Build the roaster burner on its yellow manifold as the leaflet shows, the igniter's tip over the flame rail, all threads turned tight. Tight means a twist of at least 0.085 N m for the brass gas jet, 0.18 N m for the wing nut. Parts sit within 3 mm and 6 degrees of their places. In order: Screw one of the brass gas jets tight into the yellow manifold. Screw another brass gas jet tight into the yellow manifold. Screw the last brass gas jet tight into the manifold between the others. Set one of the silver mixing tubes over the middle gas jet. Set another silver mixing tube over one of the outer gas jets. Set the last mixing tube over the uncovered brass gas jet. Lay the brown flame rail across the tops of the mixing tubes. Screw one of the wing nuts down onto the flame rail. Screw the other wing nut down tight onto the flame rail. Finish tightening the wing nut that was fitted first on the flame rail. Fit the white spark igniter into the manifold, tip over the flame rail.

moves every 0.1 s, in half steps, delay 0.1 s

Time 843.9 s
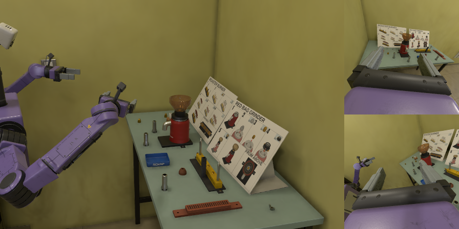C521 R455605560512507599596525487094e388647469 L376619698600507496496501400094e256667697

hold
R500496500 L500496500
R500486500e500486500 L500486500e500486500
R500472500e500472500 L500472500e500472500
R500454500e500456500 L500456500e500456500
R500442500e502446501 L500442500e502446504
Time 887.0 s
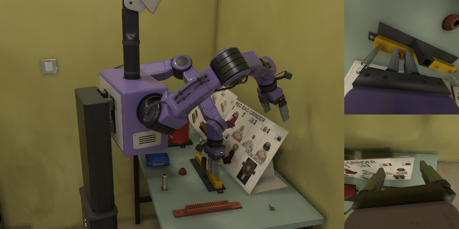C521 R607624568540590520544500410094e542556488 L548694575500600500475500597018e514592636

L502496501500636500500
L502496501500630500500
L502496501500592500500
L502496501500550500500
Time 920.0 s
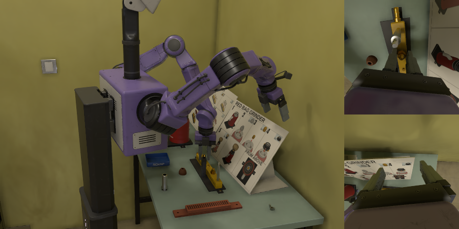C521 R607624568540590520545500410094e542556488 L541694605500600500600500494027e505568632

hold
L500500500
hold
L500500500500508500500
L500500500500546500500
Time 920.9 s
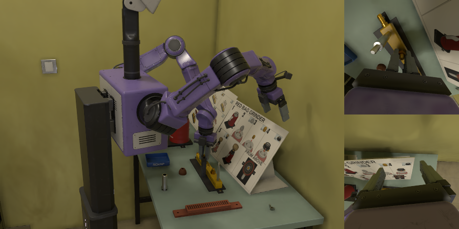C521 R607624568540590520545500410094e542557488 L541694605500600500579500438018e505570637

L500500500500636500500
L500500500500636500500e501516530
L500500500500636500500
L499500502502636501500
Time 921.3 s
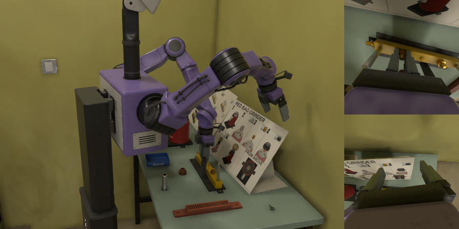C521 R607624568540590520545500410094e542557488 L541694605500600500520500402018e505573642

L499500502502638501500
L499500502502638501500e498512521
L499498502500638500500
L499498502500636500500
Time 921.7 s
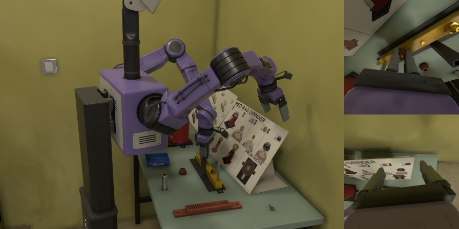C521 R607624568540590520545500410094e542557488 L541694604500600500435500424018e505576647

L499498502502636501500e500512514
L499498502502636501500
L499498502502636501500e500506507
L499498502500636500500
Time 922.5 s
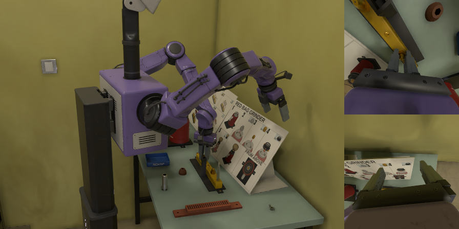C521 R607624568540590520545500410094e542557488 L541694604500600500420500560018e505579652

L501498503500636500500e499504504
L502498501500636500500
L502498501500638500500
L502498501503638499500
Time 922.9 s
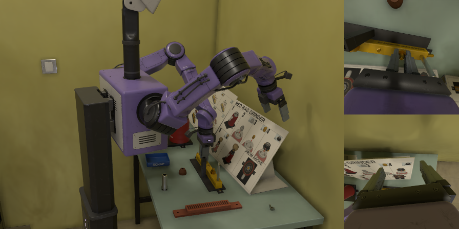C521 R607624568540590520545500410094e542556488 L541694605500600500497500600018e505581653

L502498501501630498500
L502498501500592500500
hold
L502498501501516498500
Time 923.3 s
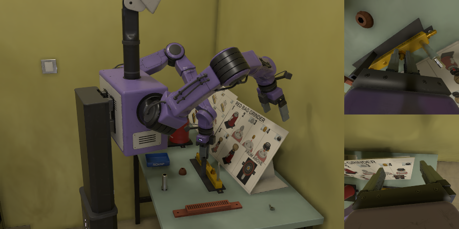C521 R607624568540590520545500410094e542556488 L541694605500600500554500584018e505582654

hold
hold
L502498501500498500510
L502498501500498500509
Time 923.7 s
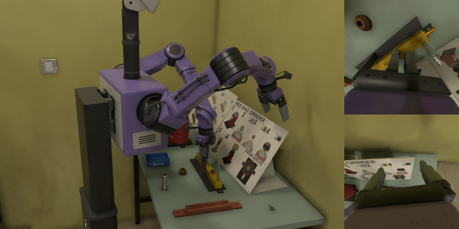C521 R607624568540590520545500410094e542556488 L541694605500600500556500583020e505582654

hold
hold
L498500499501494498500
L498500499500458500500e501492491
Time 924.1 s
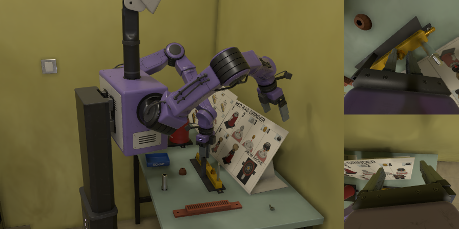C521 R607624568540590520545500410094e542556488 L541694605500600500555500584027e505582654

L498500499500414500500
L500500500500382500500
L500500500500370500500
L500498500500368500500e500494493
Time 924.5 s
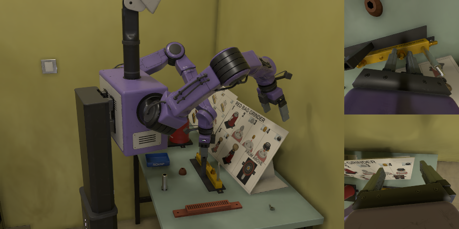C521 R607624568540590520545500410094e542556488 L541694605500600500501500600027e505581653

L500498500500366500500
L500500500500366500500
L500500500500366500500
L500500500498366499500e501492491
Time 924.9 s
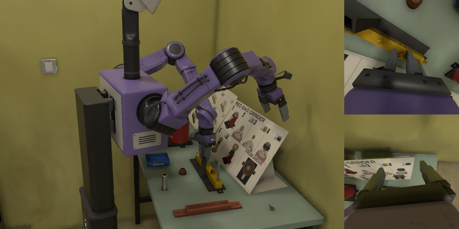C521 R607624568540590520545500410094e542557488 L541694605500600500430499571027e505580652

L500500500498366499500
L500500500501368498500
L498500499500368500500
L500500500500368500500e500488486
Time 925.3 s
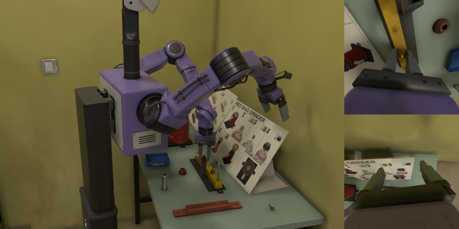C521 R607624568540590520544500410094e542556488 L541694605500600500400500501027e505578650

L500498500498366499500
L499500502501366498500
L498498499500366500500
L497500501500366500500e501488481
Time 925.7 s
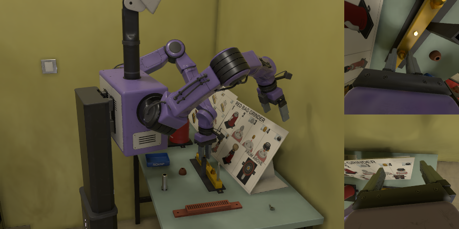C521 R607624568540590520545500410094e542557488 L541694605500600500429500430027e505576648

L500500500500368500500
L500500500501368498500
L500500500500368500500e501484477
L500500500500366500500
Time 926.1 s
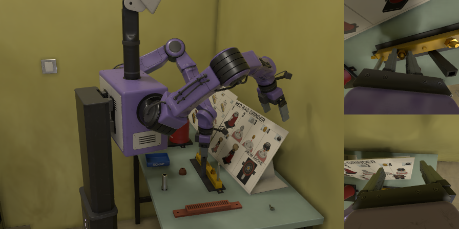C521 R607624568540590520544500410094e542557488 L541694605500600500498500400027e505574644

L500500500500366500500
L500500500500366500500
L500498500501368498500e498482464
L500498500501368498500
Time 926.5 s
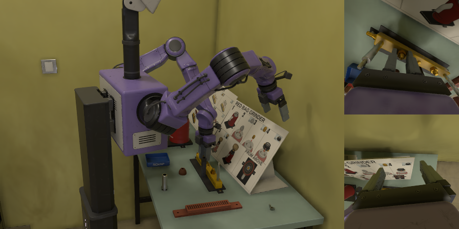C521 R607624568540590520545500410094e542556488 L541694605500600500570500428027e505572640

L498500499500372500500
L500500500500394500500
L500502500498424499500e501490474
L501502503500458500500
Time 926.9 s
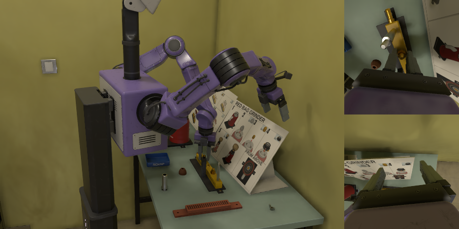C521 R607624568540590520545500410094e542557488 L541694604500600500599500486027e505569635

L499502502
hold
L498500499500500500500
hold
hold
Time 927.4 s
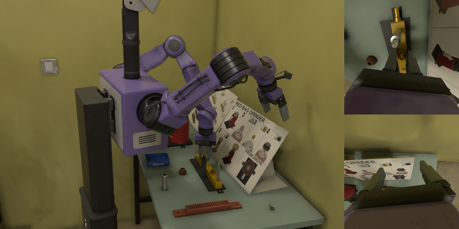C521 R607624568540590520545500410094e542556488 L541694605500600500600500494027e505569633

L500500500500500500473
hold
hold
hold
L500500500500508500500
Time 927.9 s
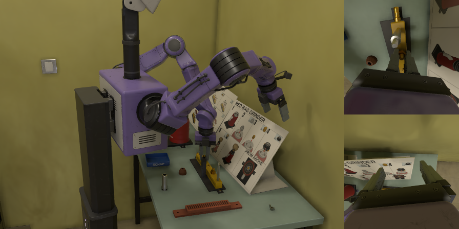C521 R607624568540590520545500410094e542556488 L541694605500600500600500494018e505569633

L500500500500544500500
L500500500500588500500
L500500500500622500500
L500500500500634500500e500518539
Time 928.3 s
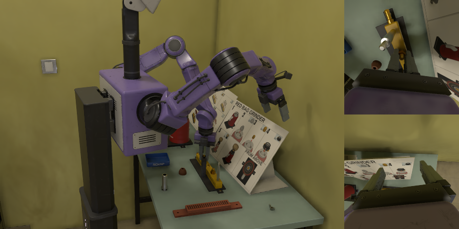C521 R607624568540590520545500410094e542556488 L541694605500600500590500456018e505570637

L500500500500636500500
L500500500500636500500
L500500500500636500500e500516529
L500500500500638500500
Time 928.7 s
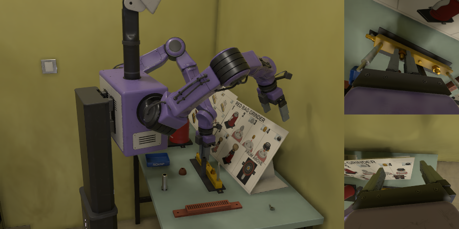C521 R607624568540590520545500410094e542557488 L541694605500600500540500408018e505573642

L499500502500638500500
L499498502502638501500e500514522
L499498502502636501500
L499498502502636501500
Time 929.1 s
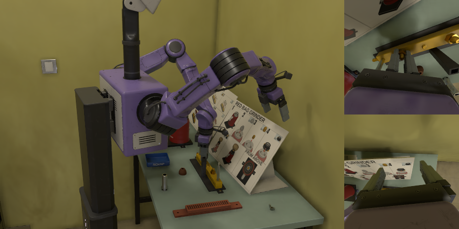C521 R607624568540590520544500410094e542557488 L541694604500600500461500408018e505576646

L499498502500636500500e498510513
L499498502500636500500
L499498502500638500500
L499498502502638501500
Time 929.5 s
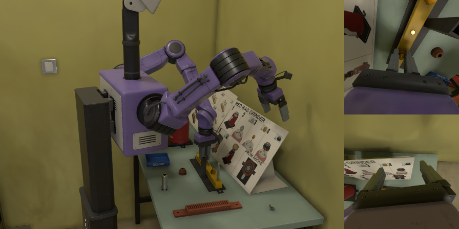C521 R607624568540590520545500410094e542557488 L541694604500600500404500474018e505578650

L499498502502638501500e500506507
L501498503502636501500
L501498503500636500500
L501498503500636500500e500506507
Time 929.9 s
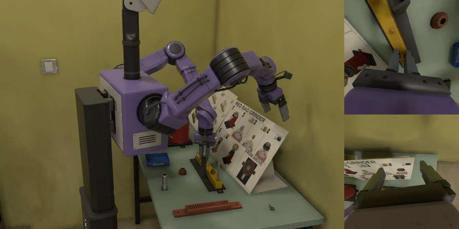C521 R607624568540590520545500410094e542557488 L541694604500600500414500551018e505580652

L501498503500638500500
L501498503502638501500
L502498501502636501500
L502498501500636500500e499502502
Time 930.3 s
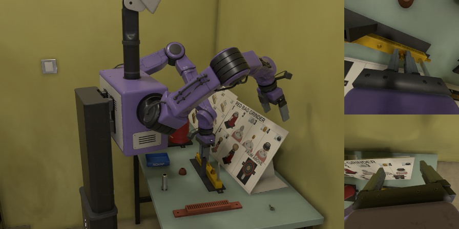C521 R607624568540590520545500410094e542557488 L541694604500600500478500598018e505581653

L502498501500636500500
L502498501501630498500
L502498501501592498500
L502498501501550498500
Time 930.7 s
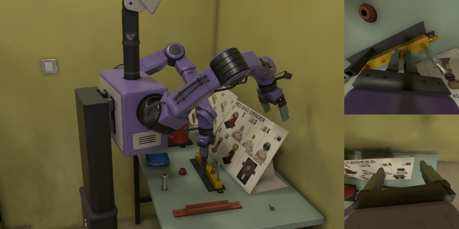C521 R607624568540590520545500410094e542557488 L541694605500600500549500587018e505582654

hold
hold
hold
L502498501500498500510
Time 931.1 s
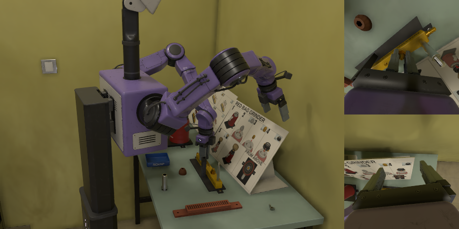C521 R607624568540590520545500410094e542557488 L541694605500600500556500583018e505582654

L502498501500498500509
hold
L498500499
L498500499501494498500
L498500499500458500500
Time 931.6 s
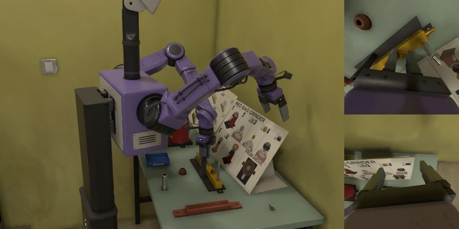C521 R607624568540590520545500410094e542557488 L541694605500600500555500583027e505582654

L500500500500416500500e502494494
L500500500500382500500
L500500500500370500500
L498500499500366500500
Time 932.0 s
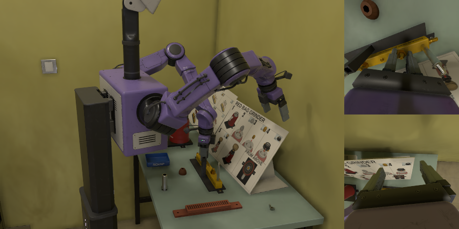C521 R607624568540590520544500410094e542556488 L541694605500600500511500599027e505581653

L500498500500366500500e499494494
L499498502500366500500
L499500502501366498500
L498500499499366497500e501490491
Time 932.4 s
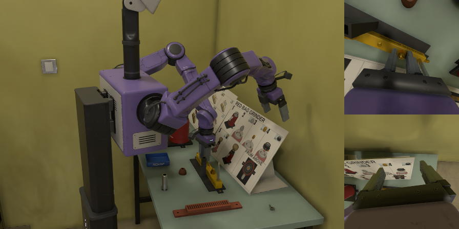C521 R607624568540590520545500410094e542557488 L541694605500600500437499578027e505580652

L498500499499368497500
L500498500498368499500
L500500500500368500500e500492490
L502500501500366500500
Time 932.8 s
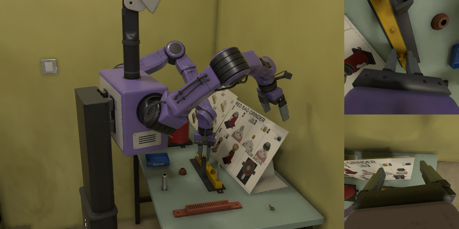C521 R607624568540590520544500410094e542556488 L541694605500600500401500511027e505579651

L500500500500366500500
L500498500498366499500e500488486
L498500499498368499500
L500500500500368500500
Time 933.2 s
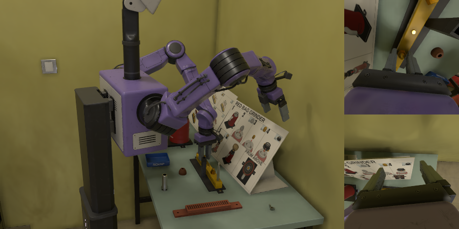C521 R607624568540590520545500410094e542557488 L541694605500600500422500437027e505577648

L500500500500366500500
L502500501500366500500e501484477
L500500500501366498500
L500500500500368500500
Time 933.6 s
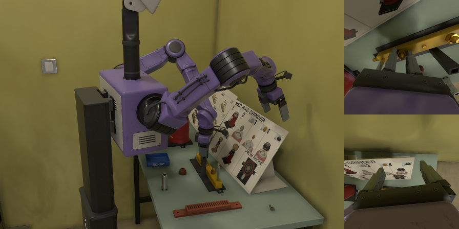C521 R607624568540590520544500410094e542557488 L541694605500600500489500401027e506575645

L498498499500368500500
L500498500500368500500
L499500502500366500500e500482468
L499500502500366500500
